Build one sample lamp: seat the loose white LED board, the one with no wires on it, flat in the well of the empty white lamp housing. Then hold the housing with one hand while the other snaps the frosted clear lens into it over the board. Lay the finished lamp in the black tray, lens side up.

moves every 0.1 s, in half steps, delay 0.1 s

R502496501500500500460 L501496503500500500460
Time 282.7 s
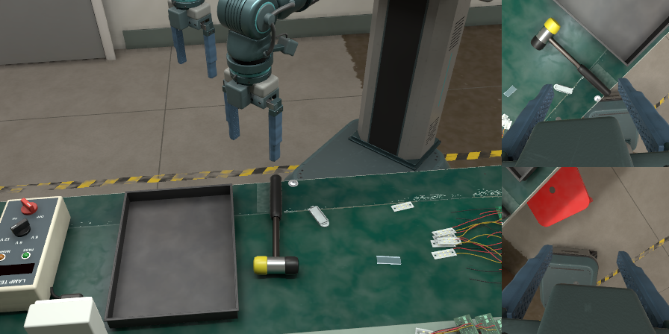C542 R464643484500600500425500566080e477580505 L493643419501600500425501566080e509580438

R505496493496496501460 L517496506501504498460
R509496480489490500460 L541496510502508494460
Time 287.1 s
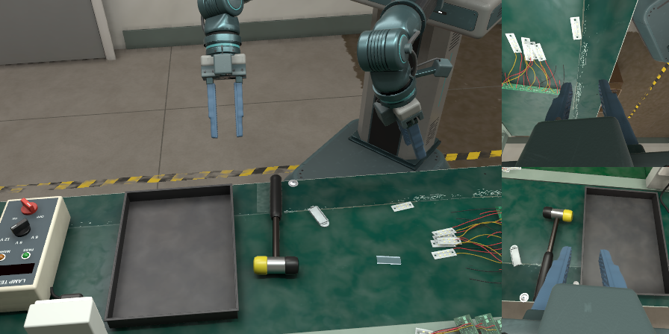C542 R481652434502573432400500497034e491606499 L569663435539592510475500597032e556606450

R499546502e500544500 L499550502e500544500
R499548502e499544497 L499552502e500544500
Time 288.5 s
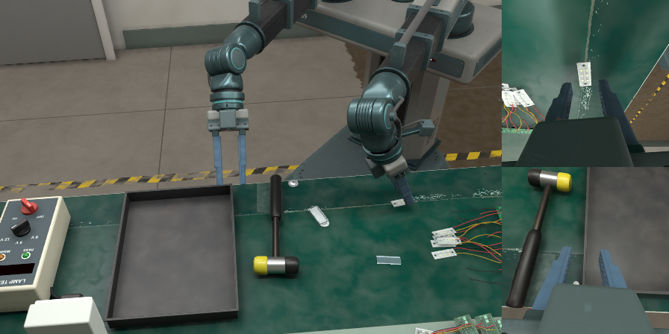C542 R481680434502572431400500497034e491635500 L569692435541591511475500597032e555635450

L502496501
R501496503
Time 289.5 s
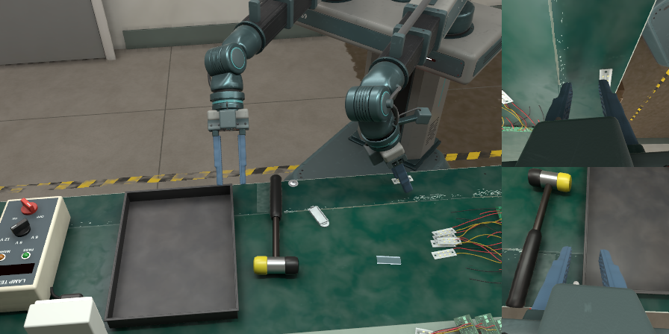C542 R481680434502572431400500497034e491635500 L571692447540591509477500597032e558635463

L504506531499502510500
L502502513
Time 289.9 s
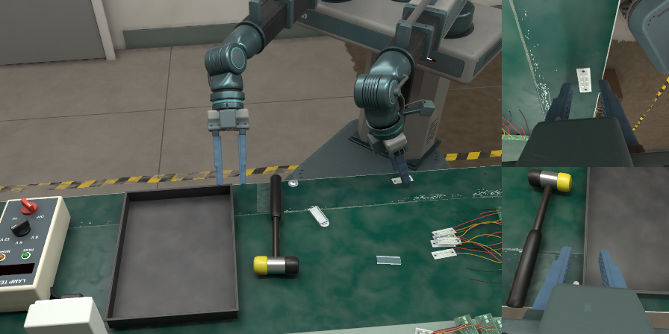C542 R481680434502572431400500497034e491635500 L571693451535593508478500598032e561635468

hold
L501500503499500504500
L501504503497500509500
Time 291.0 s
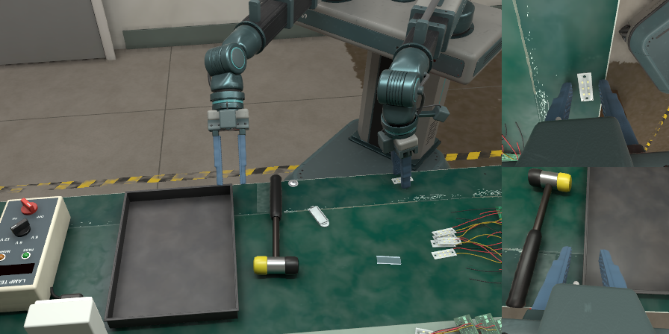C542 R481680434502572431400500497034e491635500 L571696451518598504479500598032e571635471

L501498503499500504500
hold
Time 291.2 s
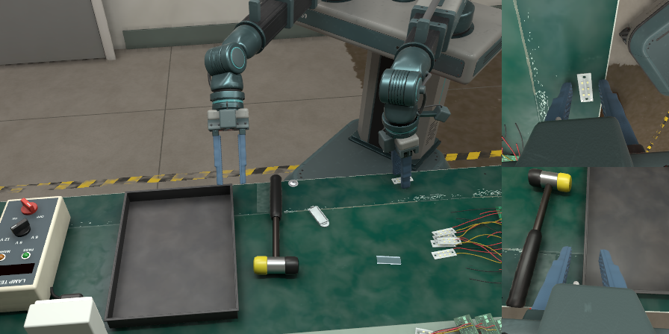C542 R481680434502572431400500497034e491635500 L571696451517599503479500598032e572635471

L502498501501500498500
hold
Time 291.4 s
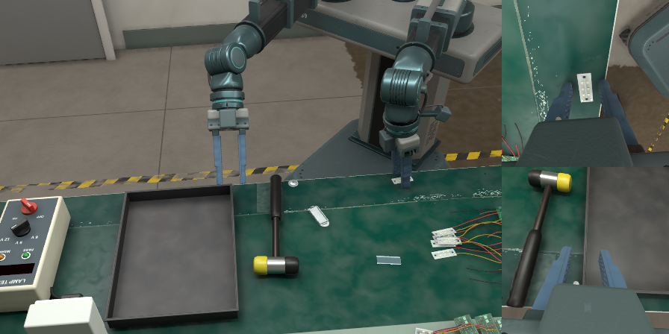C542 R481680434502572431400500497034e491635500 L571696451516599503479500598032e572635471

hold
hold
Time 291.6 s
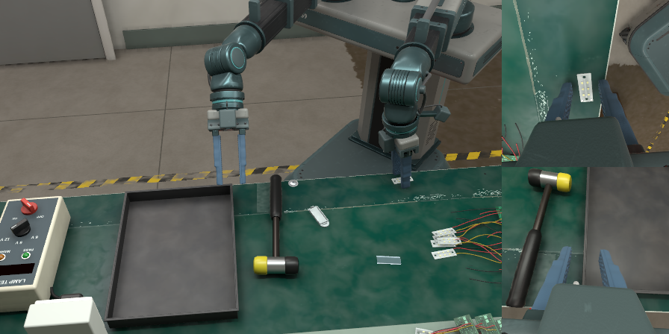C542 R481680434502572431400500497034e491635500 L571696451517598503479500598032e571635471

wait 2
L501496503501500496481
L501496503502500494500
hold
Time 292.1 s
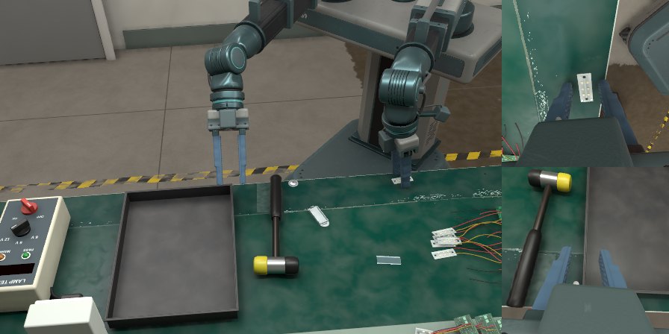C542 R481680434502572431400500497034e491635500 L571696451518598504479500598032e570635471

hold
hold
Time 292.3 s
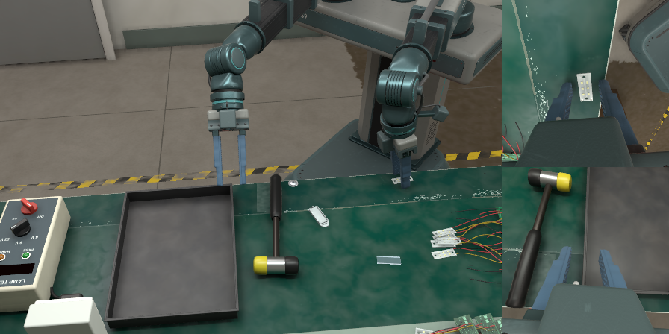C542 R481680434502572431400500497034e491635500 L571696451519598504479500598023e570635470

hold
hold
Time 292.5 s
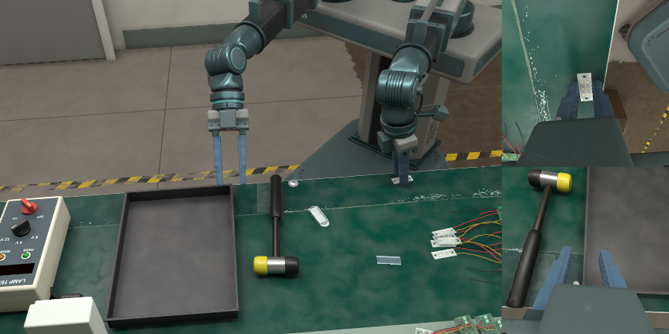C542 R481680434502572431400500497034e491635500 L571696451519598504479500598016e570635470

L502492501501500492496
L500488500504500482500
L494482498506494477500
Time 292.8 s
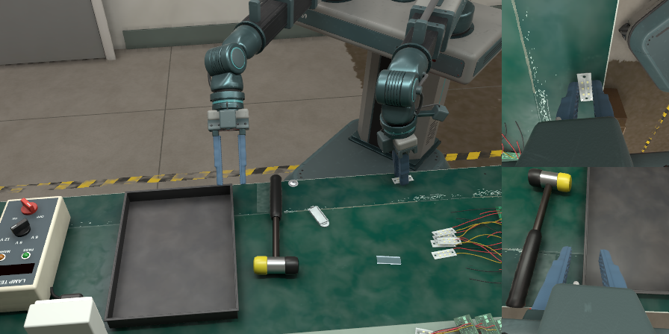C542 R481680434502572431400500497034e491635500 L571696451523597505479500598016e567635469

L489478496507486475500
L480480491505478479500
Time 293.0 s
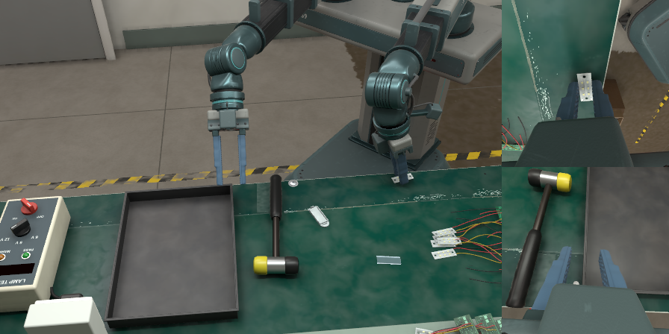C542 R481680434502572431400500497034e491635500 L571694451530595507478500597016e564635468

L472484488505470485500
L469488485503464491500
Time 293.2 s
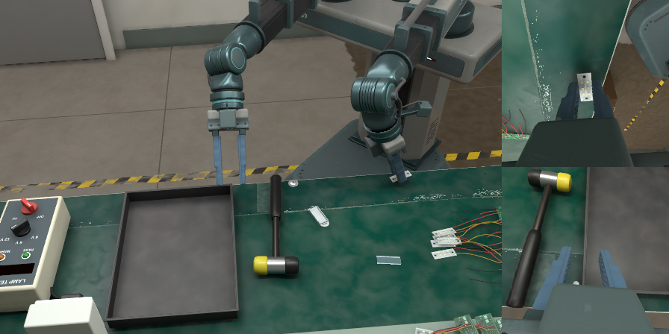C542 R481680434502572431400500497034e491634499 L568692449538592513467500594016e556634461

L469492485502464494500
L469496487501464498500
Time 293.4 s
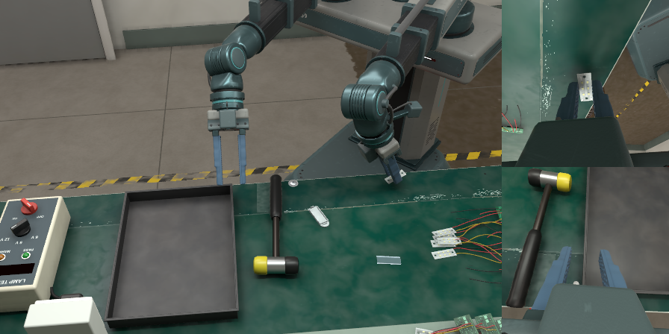C542 R481680434502572431400500497034e491634499 L565691448538591518458500591016e554634458

L469500485497464501500
L469502485497464503500
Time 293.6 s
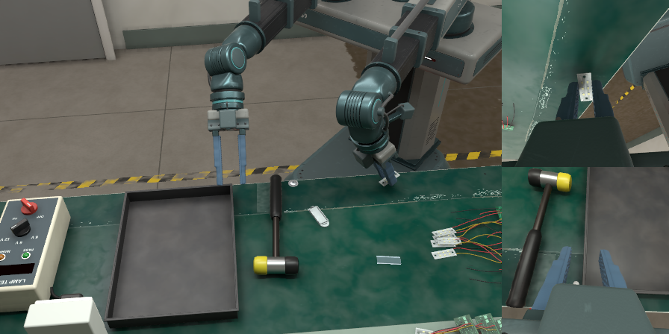C542 R481680434502572431400500497034e491634500 L561691446536590524443501582016e551634451

L469502485497464503500
L467502484497464503500
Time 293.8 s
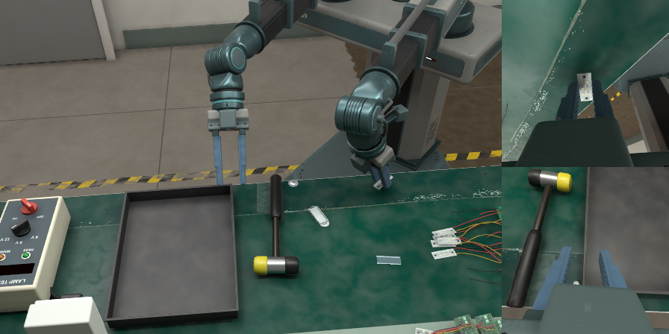C542 R481680434502572431400500497034e491634500 L558692444531591527432501574016e550634447

L467500484497464503500
L469500485499464502500
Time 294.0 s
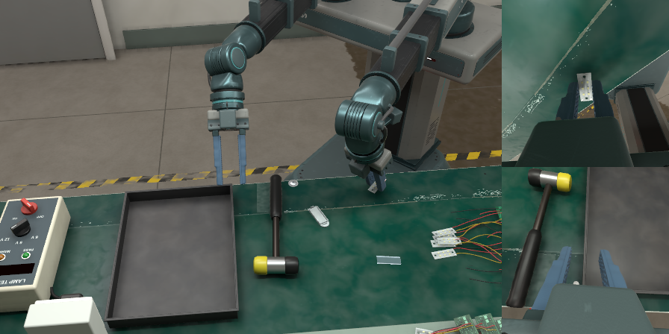C542 R481680434502572431400500497034e491634500 L555692442528591529425501566016e550634446

L469498485499464502500
L469498485500464500500
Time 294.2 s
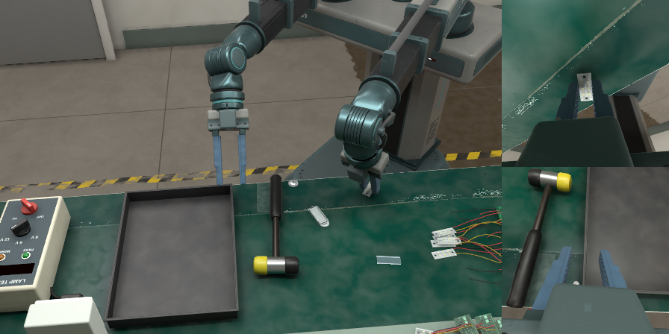C542 R481680434502572431400500497034e491634500 L551692440522592533415501553016e549634441

L467496484500464500500
L467496484502464501500
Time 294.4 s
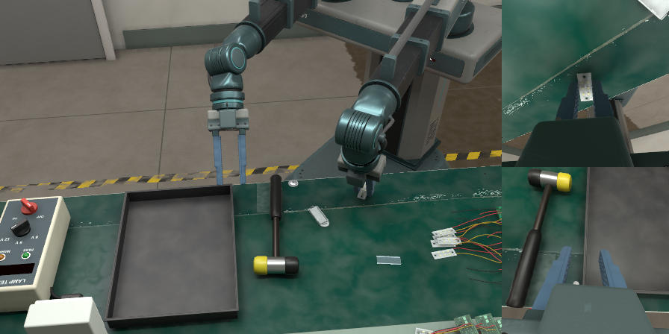C542 R481680434502572431400500497034e491634500 L547692438517592536409501540016e548634437

L469496485502464501500
L469494485504464499500
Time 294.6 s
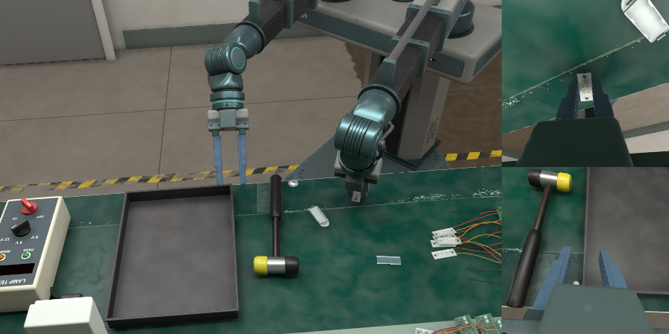C542 R481680434502572431400500497034e491634500 L543692436512592538404501528016e548634434

L469492487506464500500
L469492487506464500500
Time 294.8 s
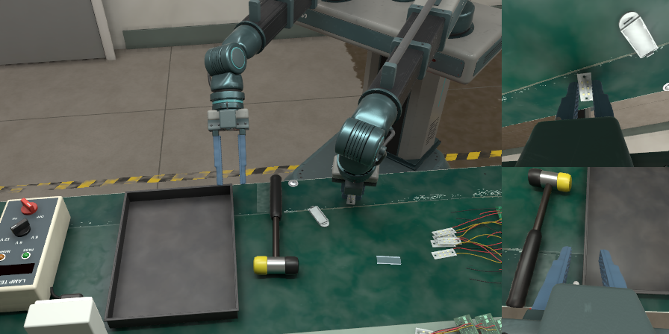C542 R481680434502572431400500497034e491634500 L540692435507591541401501514016e547634430

L469492485504464499500
L467494484503464499500
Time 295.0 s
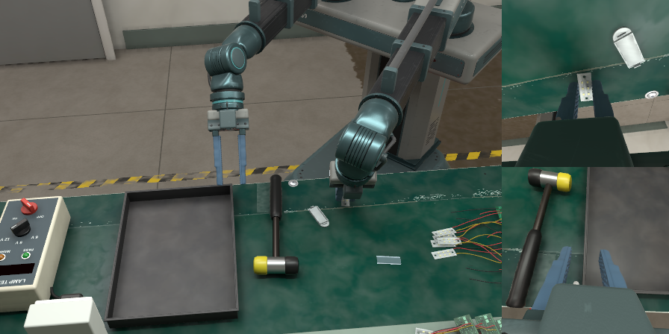C542 R481680434502572431400500497034e491634500 L537691433501590543400501501016e547634428

L467498484499464497500
L469504485494464498500
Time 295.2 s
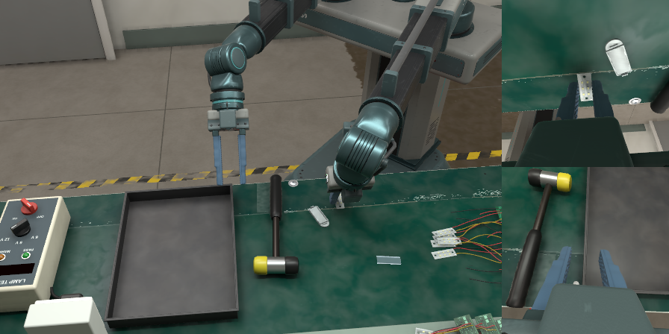C542 R481680434502572431400500497034e491634500 L533691431496590544401502487016e546634426

L470506488490466499500
L474506489488470498500
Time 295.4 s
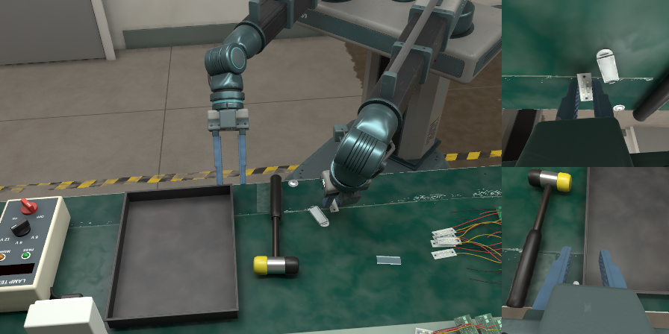C542 R481680434502572431400500497034e491634500 L530692429491591540403502474016e546634427

L478506490490476499500
L486504493492484499500
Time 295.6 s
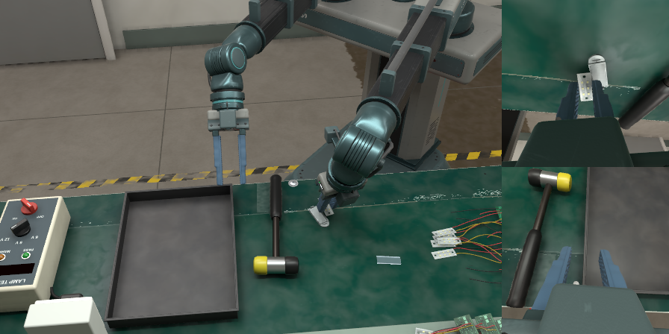C542 R481680434502572431400500497034e491634500 L527693428488593535407502464016e546634428

L491500497496490501500
L496498501498494499500
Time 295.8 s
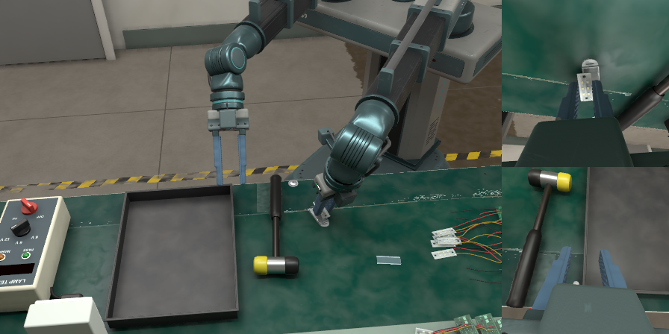C542 R481680434502572431400500497034e491634500 L526694427487594532409501459016e545634429

hold
hold
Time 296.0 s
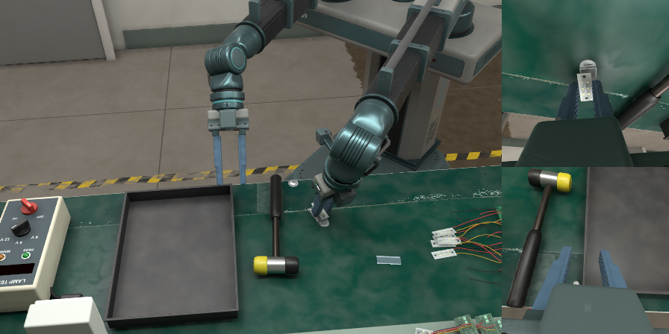C542 R481680434502572431400500497034e491634500 L525694427486594531410501457016e545634430

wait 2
L499498497498502499500
L496500494496502499500
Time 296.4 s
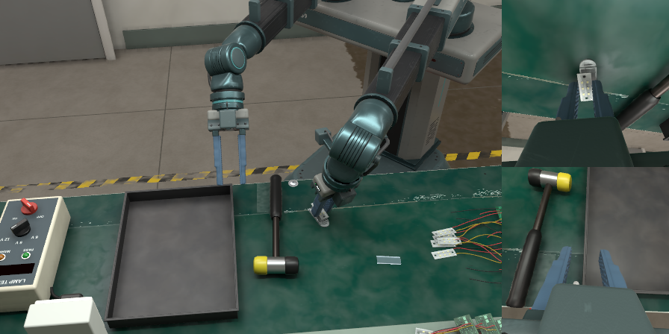C542 R481680434502572431400500497034e491634500 L525694427486594531410501457016e545634430

L495500496496500499500
hold
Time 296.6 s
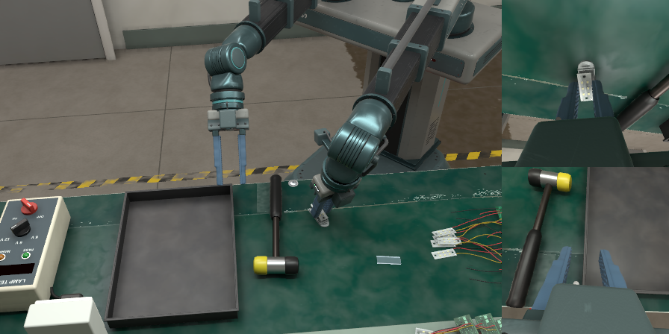C542 R481680434502572431400500497034e491634500 L524694426487595530409501458016e544634430

L502498501498500499500
hold
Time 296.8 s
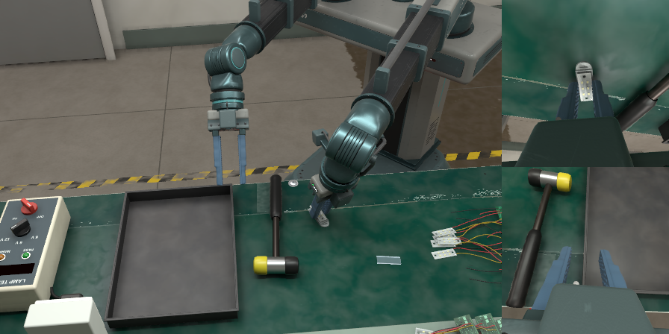C542 R481680434502572431400500497034e491634500 L524694426488595529409501458016e544634430

hold
hold
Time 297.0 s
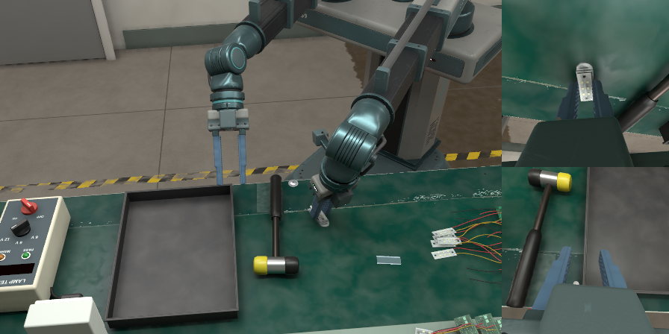C542 R481680434502572431400500497034e491634500 L525694426488595529409501458016e544634430

hold
L499496502500500500512
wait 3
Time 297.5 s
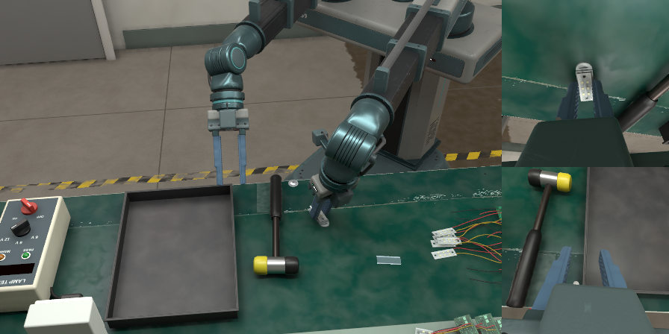C542 R481680434502572431400500497034e491634500 L524694426488595529409501458027e544634430

hold
hold
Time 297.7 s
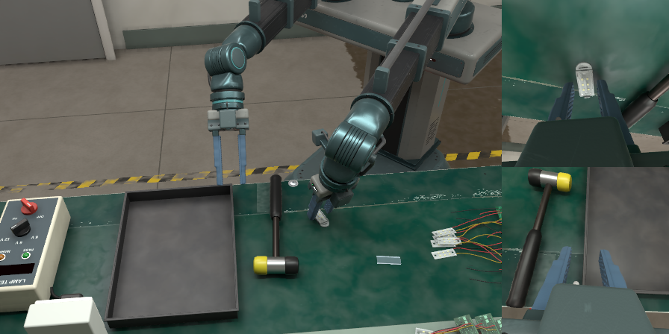C542 R481680434502572431400500497034e491634500 L524694426488595529409501458028e544634430

hold
L508494496503492503504
L515492488506486506500
L524488481510478508500
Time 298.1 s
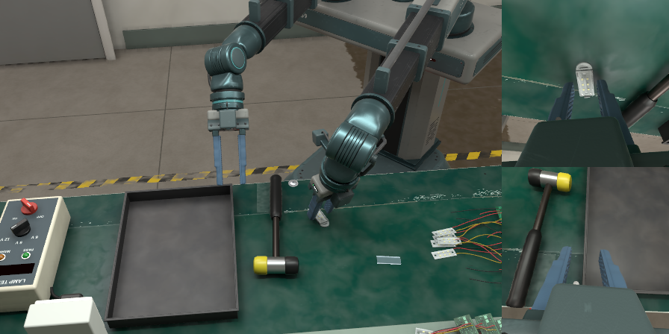C542 R481680434502572431400500497034e491634500 L525694425485594530411501454028e547634428

L528484476512472508500
L533484473512470508500
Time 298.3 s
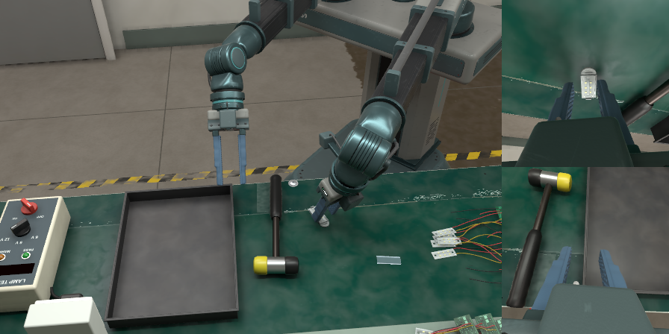C542 R481680434502572431400500497034e491634500 L528693423480593532416500447032e553634424

L535486472511468506500
L536488470507466505500
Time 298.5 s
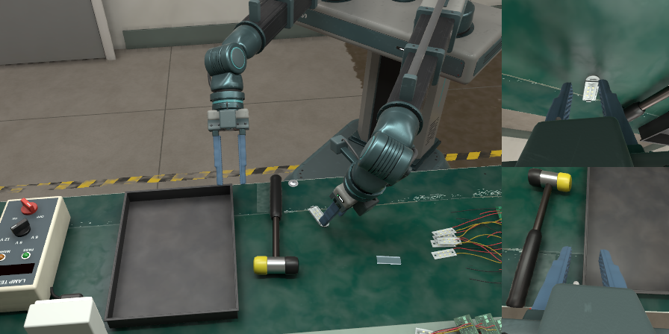C542 R481680434502572431400500497034e491634500 L532691420473590533422500437032e559634421

L534492469503466503500
L536496470502466501500
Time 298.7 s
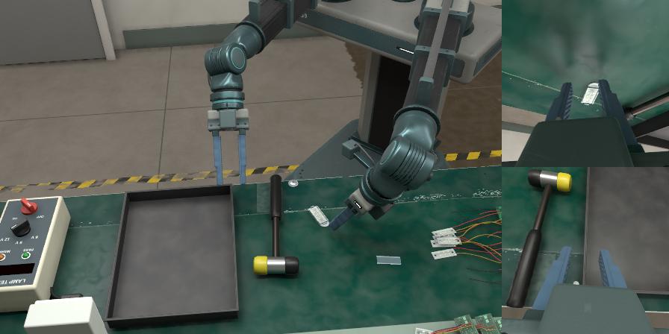C542 R481680434502572431400500497034e491634500 L535691416468589532431501428032e565634420

L536496470500466500500
L536498470500466500500
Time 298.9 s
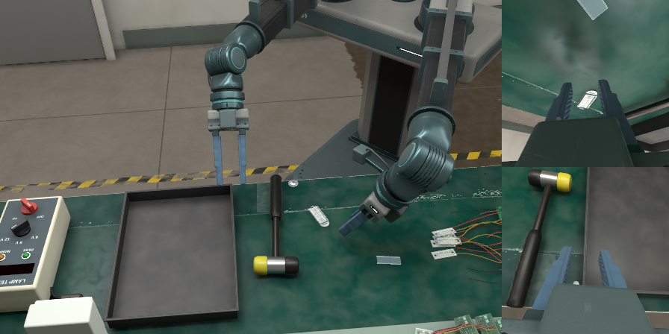C542 R481680434502572431400500497034e491634500 L538691414465589529438501421032e568634419

L536498470500466500500
L536500470499466497500
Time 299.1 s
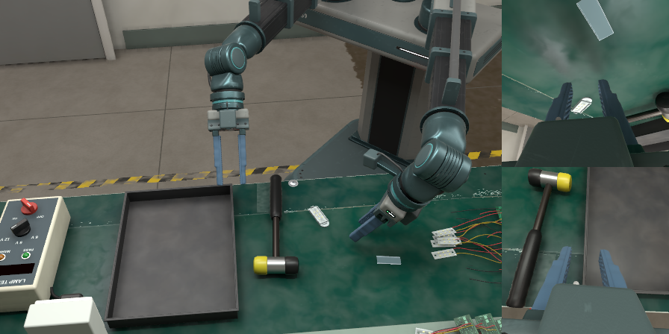C542 R481680434502572431400500497034e491634500 L543691409461589523452501413032e575634419

L536504470498466495500
L533506471497468490500
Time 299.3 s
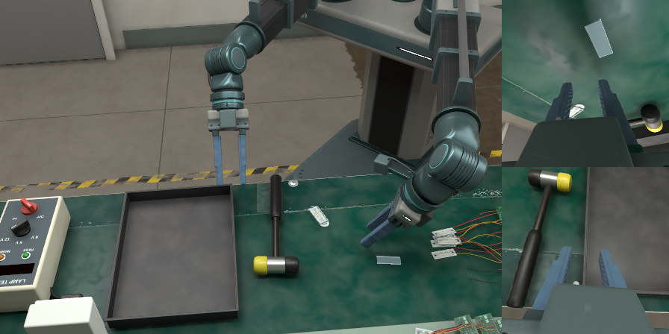C542 R481680434502572431400500497034e491634500 L547691406460590517463501407032e579634419

L533510473496470486500
L527508478496474486500
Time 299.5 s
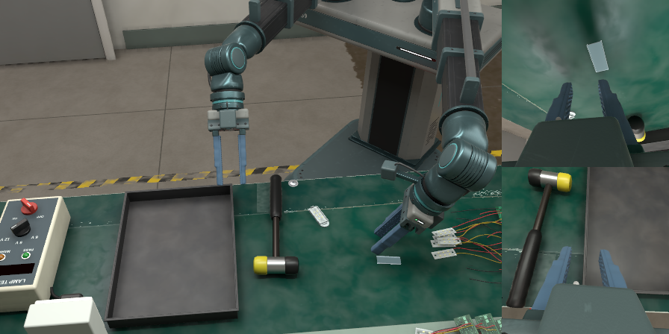C542 R481680434502572431400500497034e491634500 L551692403461592512475502403032e580634420

L521506482495478490500
L515504486496484492500
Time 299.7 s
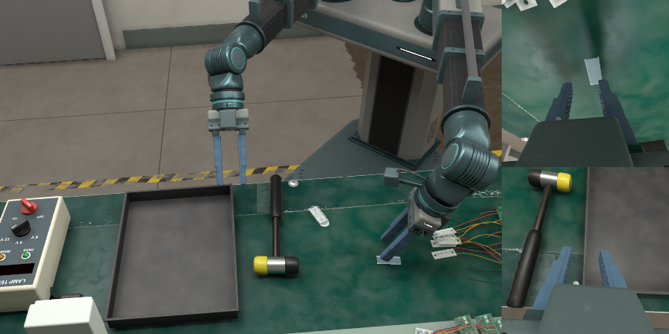C542 R481680434502572431400500497034e491634499 L553693400465593507484502401032e581634420

L511500493498490495500
L505498498
